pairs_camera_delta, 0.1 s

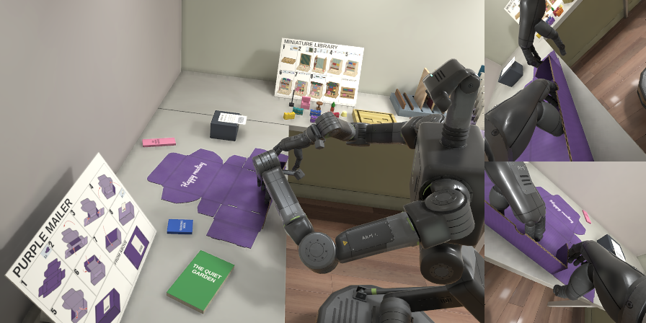R 156 16 1485, -17 81 56, -97 -24 6, 59, tips 14 10 124, 21 83 125, 4 84 125, -12 84 122, -28 87 110. L 92 115 1391, -10 82 56, -23 53 -82, 43, tips 14 -17 125, 21 -75 125, 4 -76 125, -12 -77 122, -28 -78 110. Base. Camera 1658, 9 -83 -56

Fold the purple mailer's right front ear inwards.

R: position x=-5 y=+13 z=-22 rotation rx=+0.1 ry=+1.7 rz=+1.5 grip=+1 thumb thumb_x=+0 thumb_y=+0 thumb_z=+0 index index_x=+0 index_y=+0 index_z=+0 middle middle_x=+0 middle_y=+0 middle_z=+0 ring ring_x=+0 ring_y=+0 ring_z=+0 little little_x=+0 little_y=-1 little_z=+0 | L: position x=+0 y=+10 z=+6 rotation rx=-0.1 ry=+0.1 rz=-0.3 grip=-1 thumb thumb_x=+3 thumb_y=-2 thumb_z=+0 index index_x=-1 index_y=-3 index_z=+0 middle middle_x=+0 middle_y=+0 middle_z=+0 ring ring_x=+0 ring_y=+0 ring_z=+0 little little_x=+0 little_y=+0 little_z=+0 | base forward=+0 left=+0 turn_left=+0.0
